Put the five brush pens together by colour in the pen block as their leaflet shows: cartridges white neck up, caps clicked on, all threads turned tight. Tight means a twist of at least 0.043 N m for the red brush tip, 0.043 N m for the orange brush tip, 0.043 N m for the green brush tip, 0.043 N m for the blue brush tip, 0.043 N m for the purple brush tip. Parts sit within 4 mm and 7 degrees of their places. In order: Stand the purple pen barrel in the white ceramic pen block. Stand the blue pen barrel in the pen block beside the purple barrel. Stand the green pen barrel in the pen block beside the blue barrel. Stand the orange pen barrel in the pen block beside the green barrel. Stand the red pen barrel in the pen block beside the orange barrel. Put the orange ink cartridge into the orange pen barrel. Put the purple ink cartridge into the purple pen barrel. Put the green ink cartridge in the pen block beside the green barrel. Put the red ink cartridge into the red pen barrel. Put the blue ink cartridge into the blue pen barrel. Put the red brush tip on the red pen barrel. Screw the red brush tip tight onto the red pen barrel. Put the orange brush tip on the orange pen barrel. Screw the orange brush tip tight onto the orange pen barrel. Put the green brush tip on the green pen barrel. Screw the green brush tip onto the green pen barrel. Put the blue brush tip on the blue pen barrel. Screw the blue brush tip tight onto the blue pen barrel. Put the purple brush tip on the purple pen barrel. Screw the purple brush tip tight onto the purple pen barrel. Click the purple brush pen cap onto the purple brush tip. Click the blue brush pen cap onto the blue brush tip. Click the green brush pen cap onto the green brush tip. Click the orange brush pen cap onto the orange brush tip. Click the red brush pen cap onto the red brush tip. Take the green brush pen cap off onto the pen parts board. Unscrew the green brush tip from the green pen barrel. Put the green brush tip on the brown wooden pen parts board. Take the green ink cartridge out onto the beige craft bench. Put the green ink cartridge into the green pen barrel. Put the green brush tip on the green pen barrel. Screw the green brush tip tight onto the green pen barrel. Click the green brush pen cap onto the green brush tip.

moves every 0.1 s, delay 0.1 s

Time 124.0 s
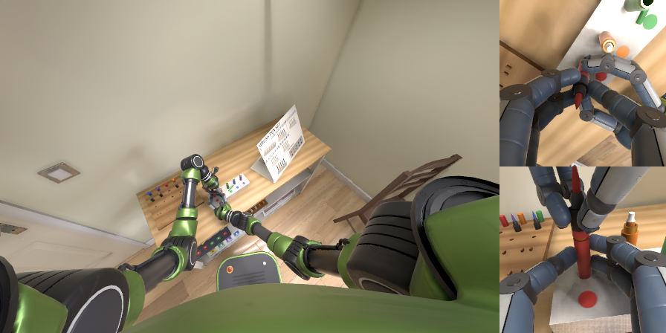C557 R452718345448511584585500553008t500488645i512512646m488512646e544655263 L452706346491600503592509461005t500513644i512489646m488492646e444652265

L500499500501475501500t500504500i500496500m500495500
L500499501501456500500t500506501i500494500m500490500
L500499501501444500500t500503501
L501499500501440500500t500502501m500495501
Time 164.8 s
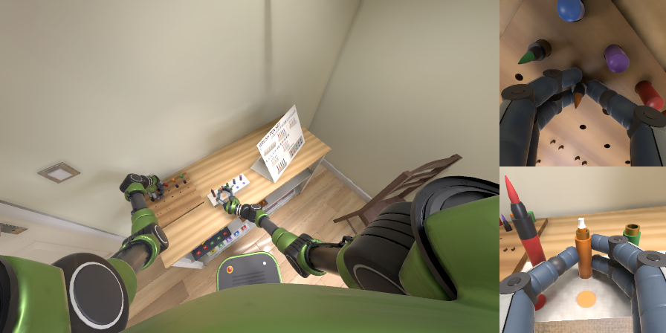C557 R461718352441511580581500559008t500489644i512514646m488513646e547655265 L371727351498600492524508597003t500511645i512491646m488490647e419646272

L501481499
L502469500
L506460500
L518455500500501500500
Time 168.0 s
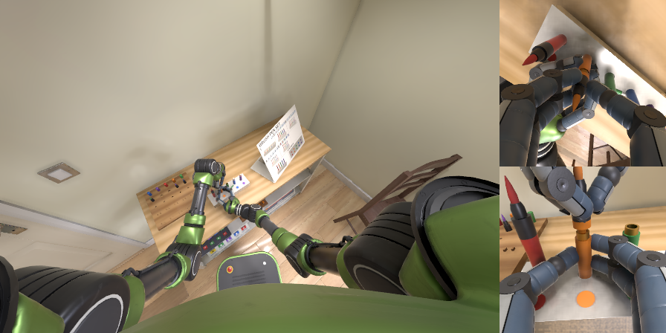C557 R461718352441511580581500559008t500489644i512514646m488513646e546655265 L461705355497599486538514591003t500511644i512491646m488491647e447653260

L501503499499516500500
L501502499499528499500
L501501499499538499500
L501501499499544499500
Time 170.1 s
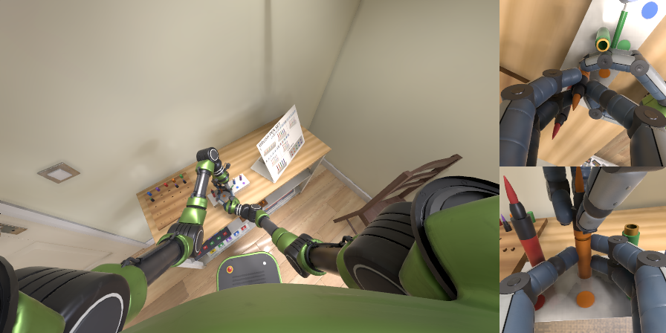C557 R461718352441511580581501559008t500489644i512514646m488513646e546655265 L462706353486599502585513449004t500511645i512490646m488491647e448649275

L500500500502474501500t500503500i500497500m500497500
L501500501502453501500t500503500i500496500m500496500
L501500501502439501500t500507500i500492500m500491500
L500499500503435501500t500507500i500494500
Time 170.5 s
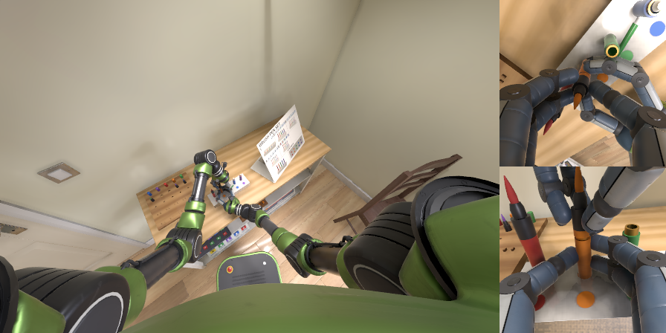C557 R461718352441511580581501559008t500489644i512514646m488513646e546655265 L461706354485599501596515476010t500515645i512487646m488488647e447650271

L500499500503434501500t500503500m500495499
L500499500503434501500t500497500i500505500m500506499
L500499500503434501500i500505500m500505500
L500499501503437501500i500505500
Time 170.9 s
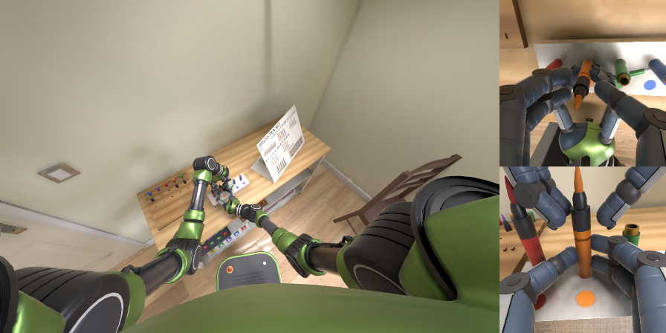C557 R461718352441511580581500559008t500489644i512513646m488513646e547655265 L461706354487599491582516555020t500520645i512482646m488482646e447653263

L501500501503454501500t500496500i500505500m500504500
L501500502503475501500t500497501m500504500
L501500500501493500500t500497501
L501499499500506500500i500501500m500501500
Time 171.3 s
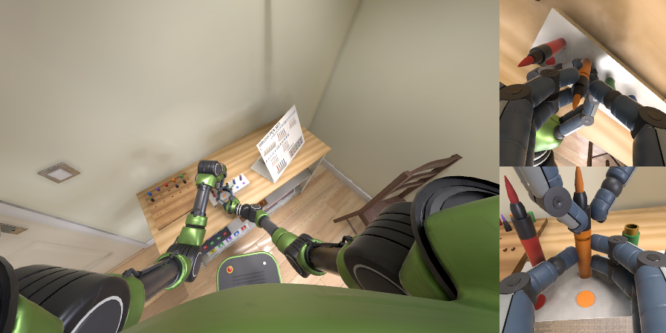C557 R461718352441511580581500559008t500489644i512514646m488513646e546655265 L461706355493599487537515592011t500515645i512488647m488487647e448654260

L501500498499527500500t500498499i500503499m500503499
L502500498499548500500t500493496i500507497m500506497
L502500497498562499500t500490495i500510496m500509496
L502499498498566498500
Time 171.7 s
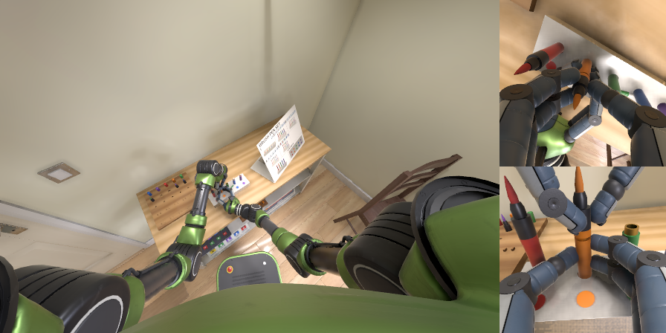C557 R461718352441511580581501559008t500489644i512514646m488513646e546655265 L461707354489599489559515579006t500513645i512489646m488490646e447653261

L502498498498567498500t500491496i500509496m500508497
L501498497498567498500
L500498497497567498500t500491496
L500498497497564499500t500493497i500507497m500505498
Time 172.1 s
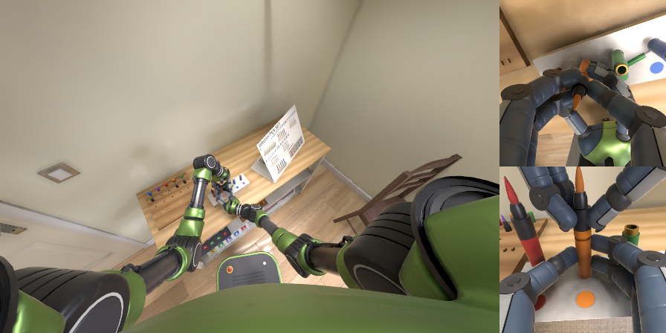C557 R461718352441511580581501559008t500488644i512514646m488513646e547655265 L462707354485599498598515509003t500511644i512491646m488491645e447652267

L501498498498547499500t500498499i500502499m500502499
L501499498498526499500t500501500i500499500m500499500
L500498499499508500500t500502500i500498500m500498500
L499498500500494501500t500503500i500497500m500497500
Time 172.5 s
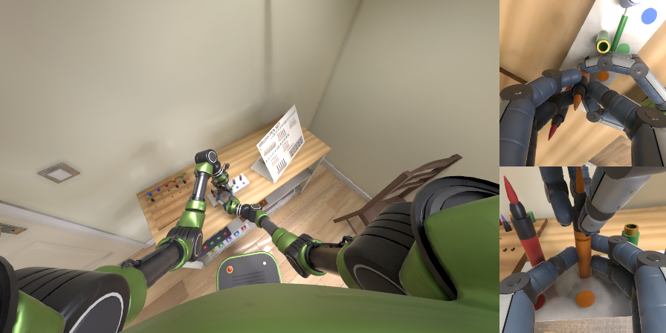C557 R461718352441511580581501559008t500489644i512514646m488513646e547655264 L462707353487599505586514452005t500512644i512490646m488490646e447649273

Rt500520491i500479490m500480490 L499498501501472501500t500504500i500496500m500496500
L499499501501451501500t500505500i500494500m500493500
L500500501502438501500t500504501
L500500500502434501500i500496500
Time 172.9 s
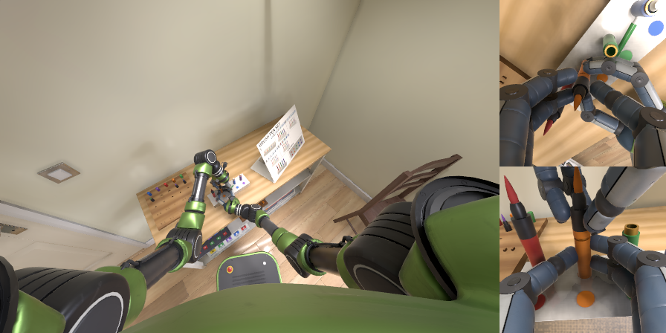C557 R461718352441511580581501559008t500488645i512513646m488513645e546655265 L461706354485599501596515475014t500517644i512485646m488485646e447650271

L500499500503433501500
L500499500503433501500t500497501i500504501m500503501
L500499500503434501500t500496500i500504500
L500500501503437501500t500495500i500505500m500504500
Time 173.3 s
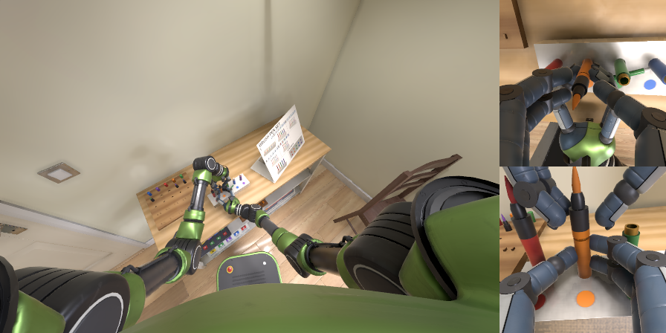C557 R461718352441511580581500559008t500488645i512513645m488513645e546655265 L461706354487599491582516555019t500519645i512482647m488482646e447653263

L500500501503454501500t500495500i500506500m500505500
L501499502503474501500t500496500m500505500
L501499500501492501500t500498499i500501499m500502499
L501500499500506500500t500496498i500503498m500503498
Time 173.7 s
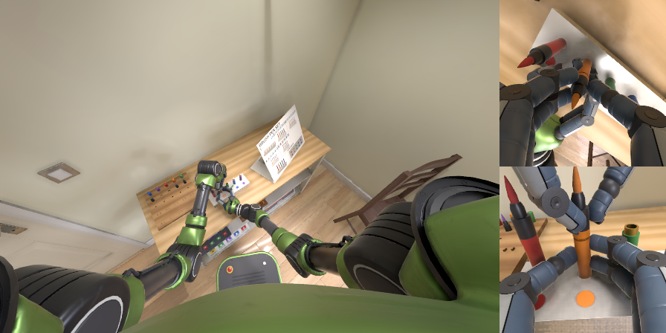C557 R461718352441511580581500559008t500488645i512513646m488512645e546655265 L461706355493599487535514593008t500513646i512488647m488487647e448654260

L501500498499528500500t500493496i500506497m500505497
L502500498499548499500t500493497m500505498
L502499498498561499500i500507498
L502499498498566498500t500493497i500508497m500505498
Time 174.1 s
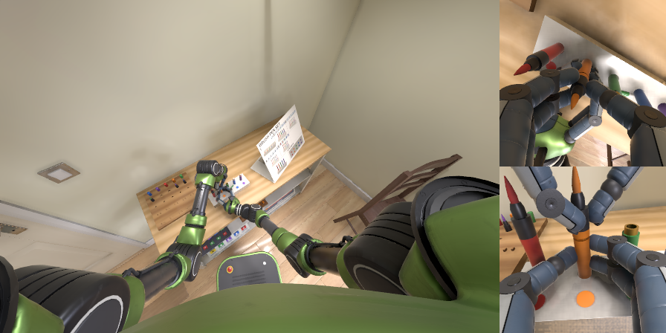C557 R461718352441511580581501559008t500488645i512513645m488512645e546655265 L461707354489599489559515579005t500511644i512488646m488489645e447653261

L502498498498567498500t500492497i500508497m500506498
L501499497498567498500t500491496i500509496m500507497
L501498497498567499500m500507498
L500498497497564499500t500494497i500507497m500505498
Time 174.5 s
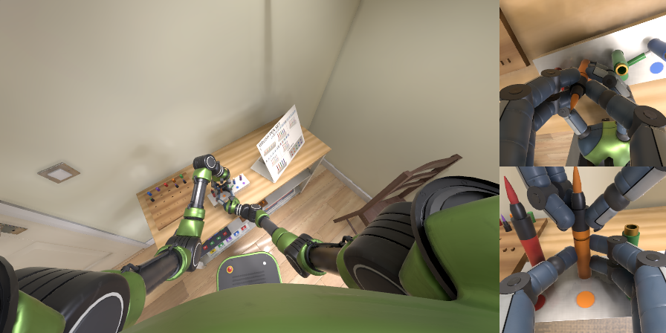C557 R461718352441511580581501559008t500488645i512513645m488512645e546655265 L462707354485599498598515509004t500510644i512489646m488489645e447652267

L500498498497547499500t500498499i500502499m500502499
L500498499498526499500t500501500i500499500m500499500
L500498500499508500500t500502500i500498500m500498500
L499498500500494500500t500503500i500497500m500497500
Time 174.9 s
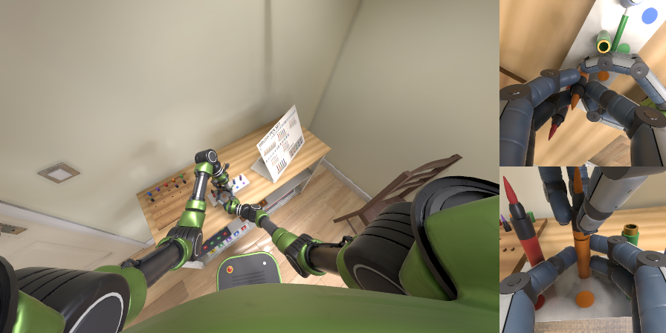C557 R461718352442511580581501559008t500488645i512513645m488512645e546655265 L462707353487599505585513450006t500511644i512488646m488488645e447649273

R500499498501500499500 L499499500501473501500t500504500i500496500m500496500
R500499499 L499499500502452501500m500496500
Rt500522489m500481492 L500500500502438501500
R500499499500500500500 L500499500502434501500t500502500i500498500m500499500
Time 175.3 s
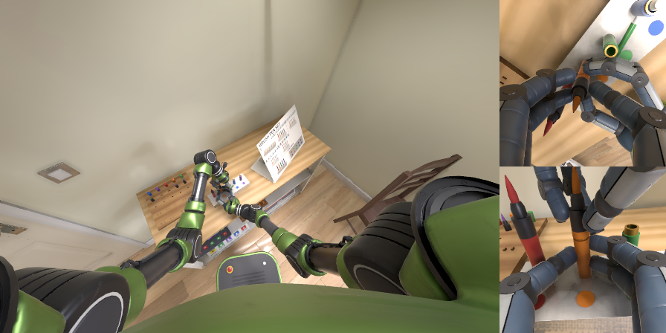C557 R461718352442511580581500559008t500487645i512512645m488512645e547655264 L462706354485599502596514475014t500515644i512484646m488484646e447650271

L500499501502433501500t500503501i500498500m500499500
L500499501503433501500t500499501i500504500m500502501
L500500500503433501500m500503501
L500500500504437501500t500497501
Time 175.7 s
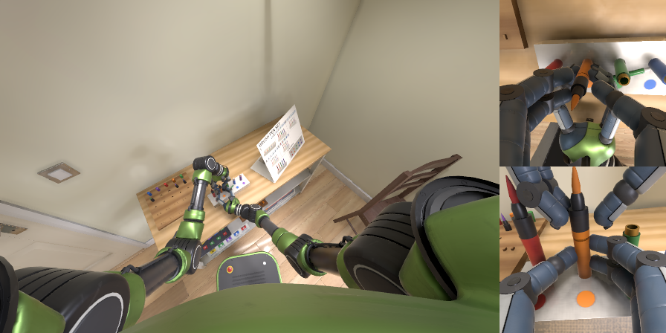C557 R461718352442511580581500559008t500488645i512513645m488512646e547655265 L461706354487599491582516555017t500517645i512483646m488483646e447653263

L501500501503454501500t500496500i500504500m500505500
L501499502502474501500t500498500i500501500m500502500
L501499501501489501500t500498499i500502499m500502499
Lt500494497i500505498m500505498
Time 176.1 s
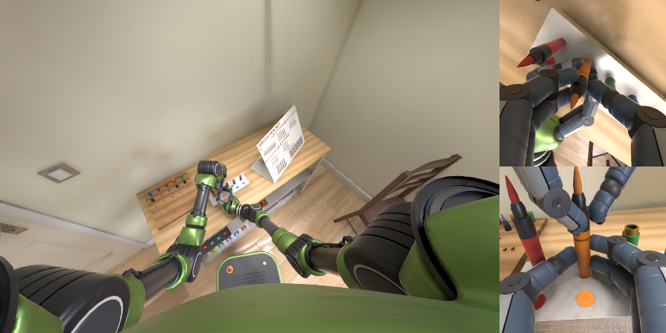C557 R461718352442511580581500559008t500488645i512513645m488512646e547655265 L461706355493599487535514592009t500513645i512487647m488486647e448654260

Lt500490495i500509496m500509496
hold
Lt500494497i500508497
R500500499 L500499499500501500500t500496499i500507498m500505499
L500499499500503500500t500495498m500506498
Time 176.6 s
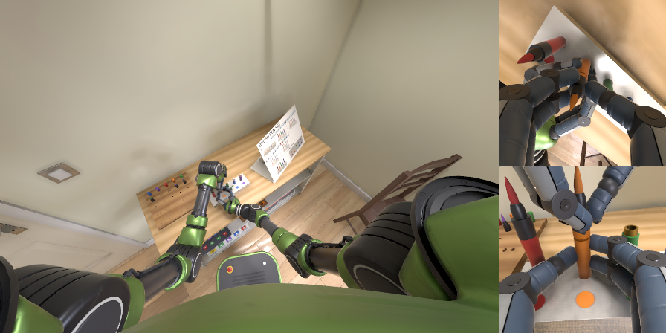C557 R461718352442511580581500559008t500488645i512513645m488512646e547655265 L461707355493599488532514594004t500510643i512488646m488489646e448654259

L501499499500509500500t500493497i500508497m500507497
L501499498499528499500t500495498i500506498m500505498
L502499497498548499500
L502499497498561499500
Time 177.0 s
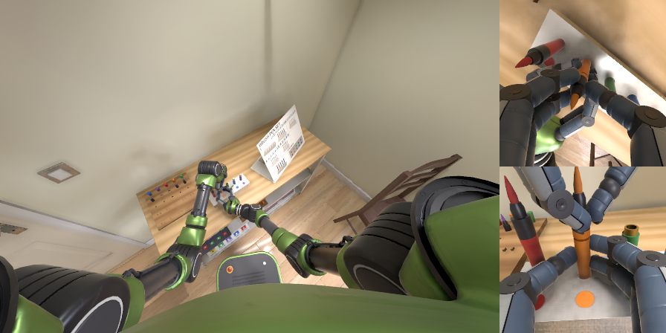C557 R461718352442511580581500559008t500488645i512513645m488512646e546655265 L461707355491599488545514588004t500510643i512489646m488489645e448654260

L502499498498566499500t500494498i500507497m500505498
L502499498498567498500t500492497i500508497m500506498
L501499498497567498500t500491496i500509496m500507497
L500499497497567498500
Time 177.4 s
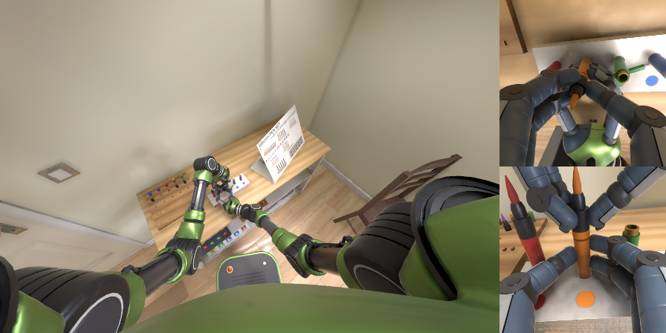C557 R461718352442511580581500559008t500488645i512513645m488512646e547655265 L462707354485599495594516529004t500510644i512489646m488489646e447652265

L500499497498564499500i500509497
L500499497498547499500t500496498i500505498m500504498
L500498498498526499500t500504501i500498500m500497500
L499498500499508500500t500509502i500493500m500493501
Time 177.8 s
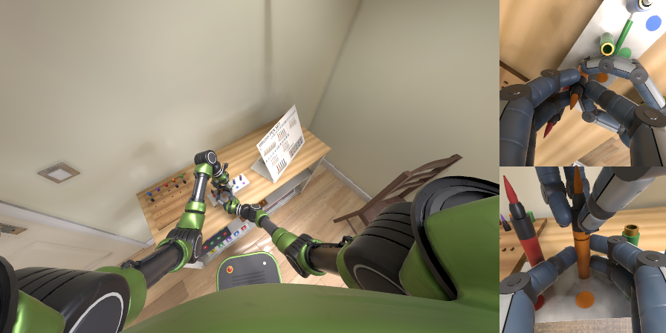C557 R461718352442511580581500559008t500488645i512513645m488512646e547655265 L462707353486599504591514460003t500510643i512489646m488489645e447650272

L499498501500494501500t500510502i500493500m500492501
L499499501501472501500i500494500m500493501
L499500500501451501500t500503501i500497501m500497501
L500500500502438501500
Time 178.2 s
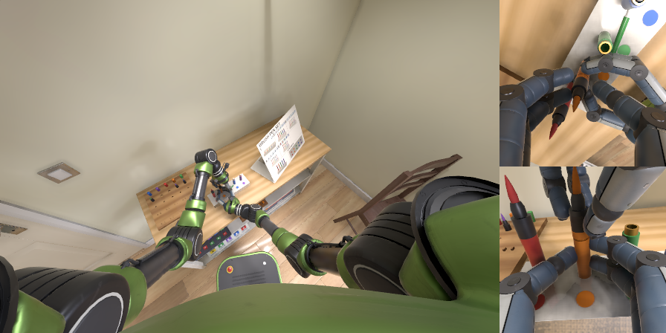C557 R461718352442511580581500559008t500488645i512513645m488512646e546655265 L462706354486599503590514459021t500519645i512482646m488481646e447650272

L500499500502434501500m500501500
L500499501503434501500i500501500
L500499501503433501500t500495500i500505500m500505500
L500500500503433501500t500494500i500506500m500506500
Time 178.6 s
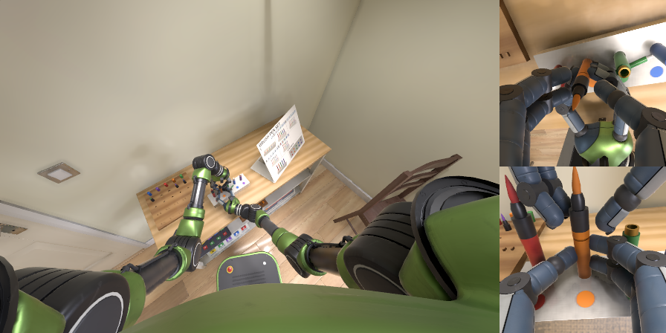C557 R461718352442511580581500559008t500488645i512513645m488512646e547655265 L461706354486599493592516536022t500520646i512481647m488481647e447652265

Ri500481492m500481491 L500499501503437501500t500494500i500506500m500506500
L501499501503454501500t500495500i500506500m500506500
L501499502502474501500t500496499i500503499m500503499
L501500500501492501500t500492496i500506497m500506497
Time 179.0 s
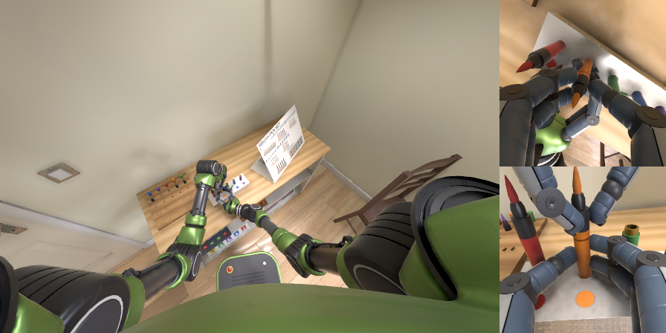C557 R461718352442511580581500559008t500488645i512513646m488512646e546655265 L461706354493599487541515590009t500514646i512487647m488487647e448654260

L501500499500506501500t500492496i500507497
L501500498499528500500t500494497
L502499498499548499500t500494497m500505498
L502499497498561499500i500507497
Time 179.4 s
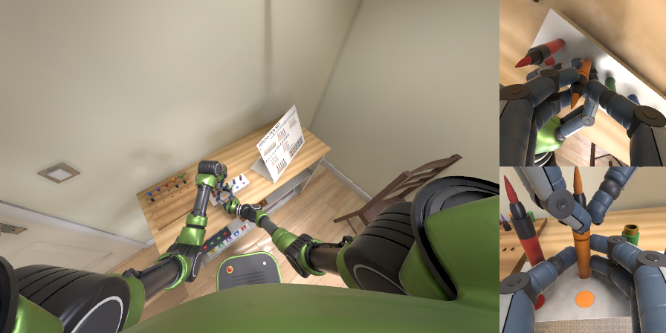C557 R461718352442511580581500559008t500488645i512513646m488512646e546655265 L461707354491599488545515588005t500511644i512488646m488490646e448653260

L502499497498566498500t500493497i500508497m500505498
L501499498498567498500t500491497i500509497m500506498
L501499498498567498500t500490496i500510496m500507497
L500499498498567498500
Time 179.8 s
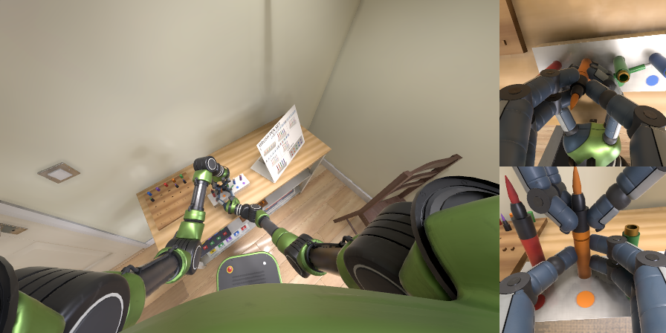C557 R461718352442511580581500559008t500488645i512513646m488512646e547655265 L462707354485599495594516529004t500510644i512488646m488490646e447652265

L500498497497564499500t500493497i500508497m500505498
L500498497498547499500t500498499i500503499m500502499
L501498498498526499500t500501500i500499500m500499500
L500499500499507500500t500502500i500498500m500498500
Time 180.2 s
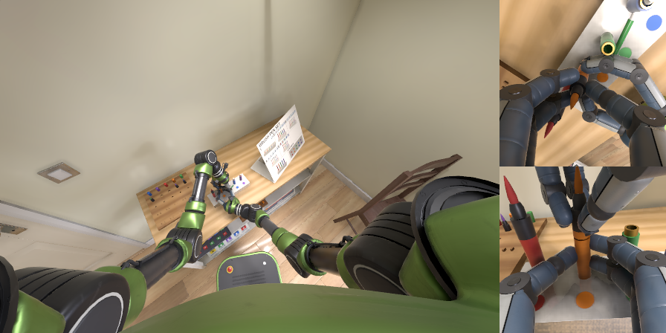C557 R461718352442511580581500559008t500488645i512513646m488512646e547655265 L462707353486599504591514460004t500510644i512488646m488490645e447650272

L499499501500494501500t500503500i500497500m500497500
L499499501501473501500t500504500i500496500m500496500
L499499501502452501500t500506501i500495500m500493501
L500499500502438501500t500505501m500493501
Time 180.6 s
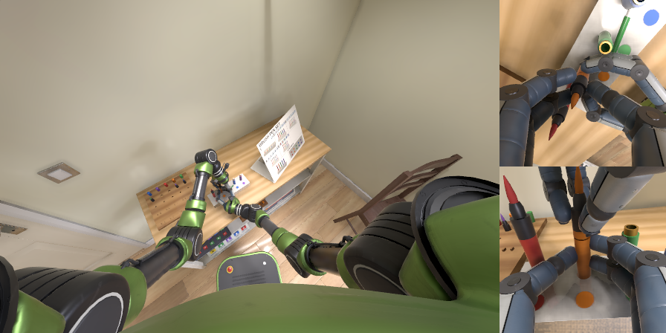C557 R461718352442511580581500559008t500488645i512513646m488512646e546655265 L462707354486599503590514459011t500514644i512485647m488487646e447650272

L500499500502434501500t500504501i500498500m500496501
L500499500503433501500m500499500
L500500500503433501500t500496500i500505500m500504500
L500500500503433501500t500495500m500505500
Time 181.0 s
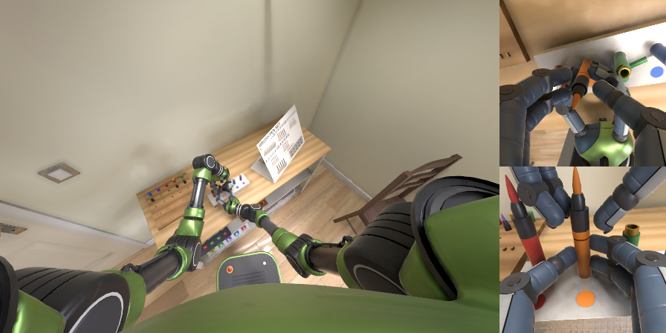C557 R461718352442511580581500559008t500488645i512513646m488512646e547655265 L461706354486599493592516536021t500519645i512481647m488481647e447652265

L500499501503437501500t500495500i500505500m500505500
L501499501503454501500t500495500i500506500m500505500
L501499502503474501500t500499500i500501500m500501500
L501500501501492501500t500495498i500504498m500504499
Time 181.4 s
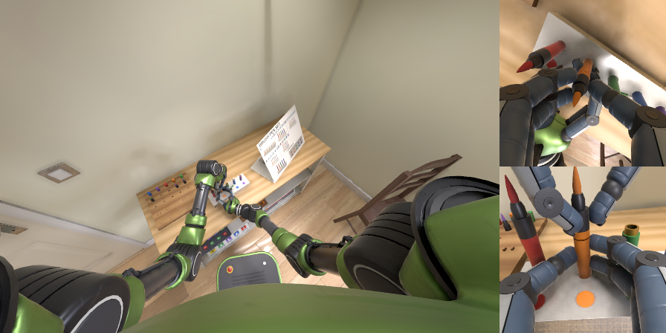C557 R461718352442511580581500559008t500488645i512513646m488512646e546655265 L461706354492599487541515590010t500513646i512486647m488486647e448654260

L501500499500506500500t500492496i500507496m500506497
L501500498499528500500t500494497i500506497m500504498
L502500497499548499500t500494498i500507498m500504499
L502499497498562499500t500493498i500508498m500504499
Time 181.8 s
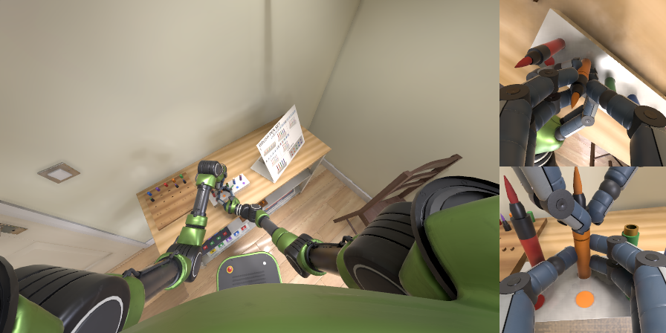C557 R461718352442511580581500559008t500488645i512513646m488512646e546655265 L461707354491599488545515588005t500511644i512487646m488489645e448654260

L502499498498566498500t500492497i500509497m500505498
L501499498498567498500t500491496i500510496m500506497
L501499497498567498500t500490495i500511496m500507497
L500499497498567499500m500506498
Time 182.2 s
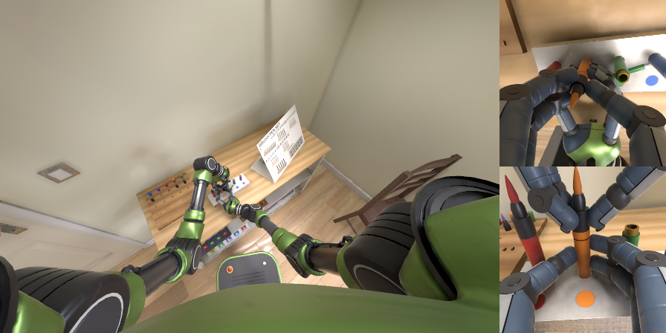C557 R461718352442511580581500559008t500488645i512513646m488512646e546655265 L462707354485599495594516529004t500510644i512487646m488490645e447652265

L500499497497564499500t500493497i500508497m500504498
L501499498498546499500t500498499i500503499m500501499
L501498499498526499500t500501500i500499500m500499500
Ri500480490 L500498500499508500500t500503500i500498500m500498500
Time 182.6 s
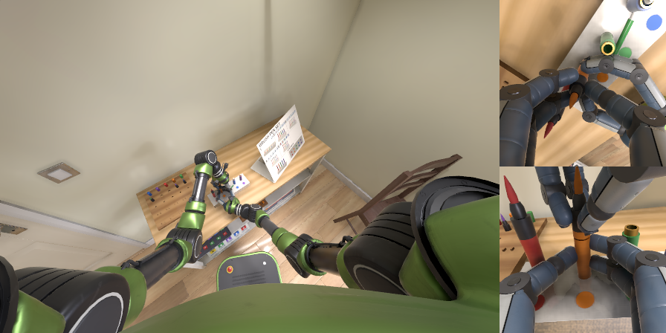C557 R461718352442511580581500559008t500488645i512513646m488512646e546655265 L462707353487599504588514455004t500510644i512487647m488490645e447650272

L499498501500494501500t500504500i500497500m500497500
L498499501501472501500t500504501i500496500m500496500
L499499501502451501500t500506501i500496500m500494500
L500500500502438501500t500505501i500498500m500494501
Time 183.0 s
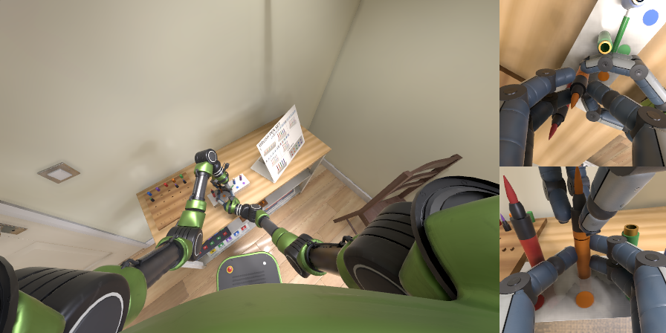C557 R461718352442511580581500559008t500488645i512513646m488512646e546655265 L462707353486599503590514459012t500514644i512484647m488486646e447650272

L500499500502434501500t500504501m500497501
L500499501503433501500
L500499501503433501500t500496500i500505500m500503500
L500500500503433501500t500495500m500505500
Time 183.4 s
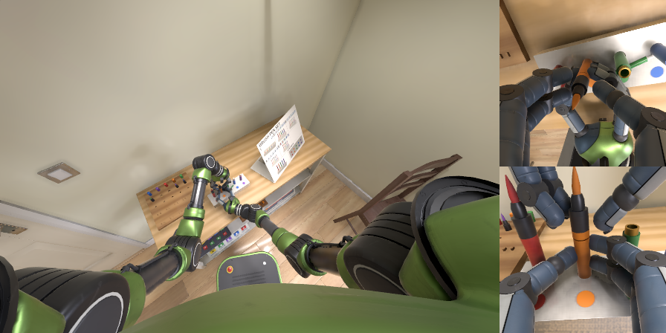C557 R461718352442511580581500559008t500487645i512512646m488512646e547655265 L461706354486599493592516536020t500519645i512482647m488481647e447652265

L500500501503437501500t500495500i500506500m500505500
L501500501503454501500t500495500i500505500m500505500
L501499502503474501500m500505500
Lt500496498i500504498m500502499
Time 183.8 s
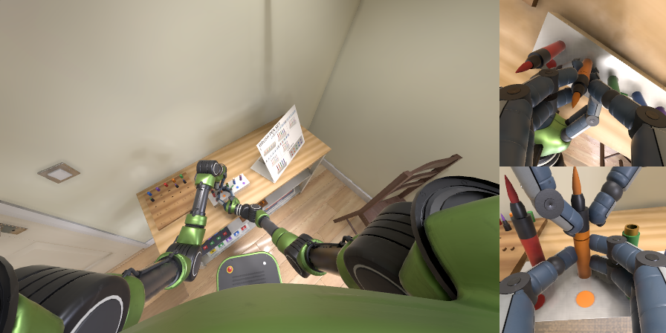C557 R461718352442511580581500559008t500488645i512512646m488512646e546655265 L461707354492599487541515590010t500513646i512487647m488486647e448654260

Lt500494497i500507497m500504498
L500499499500499500500
L500499499
Li500507497
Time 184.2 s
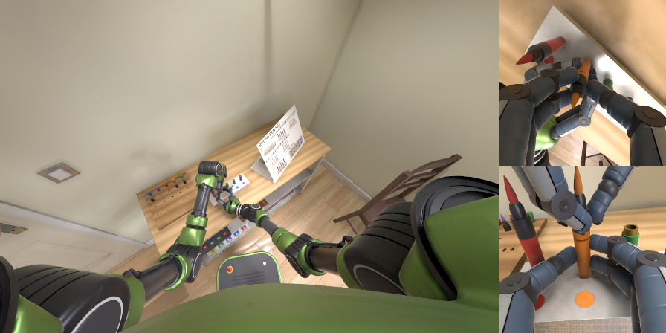C557 R461718352442511580581500559008t500488645i512513646m488512646e546655265 L461707355493599488533514594006t500511645i512487647m488489646e448654259

L501499499500501500500t500493497i500508497m500505498
L501499499500503500500
L501499499500509500500
L501499498499528500500i500508497
